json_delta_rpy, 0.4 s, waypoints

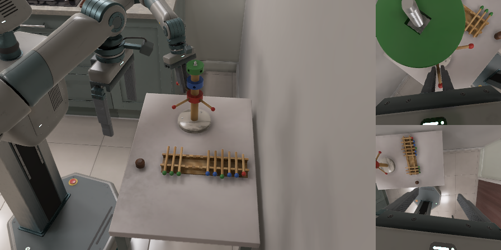R 499 -156 482, 0 0 -100, 0 -100 0, 128. L 494 391 151, 20 -13 -97, -54 -84 0, 16. Base. Camera 862 -747 1082, -22 69 -69, 95 30 0

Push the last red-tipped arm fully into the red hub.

{"right": {"position": {"x": -1.0, "y": 0.6, "z": 0.5}, "rotation": {"roll": 0.0, "pitch": -0.1, "yaw": 0.0}}, "left": {"position": {"x": -5.1, "y": 0.5, "z": 17.2}, "rotation": {"roll": -0.1, "pitch": 0.2, "yaw": 0.0}}, "base": {"forward": -0.4, "left": 0.2, "turn_left": 0.1}}
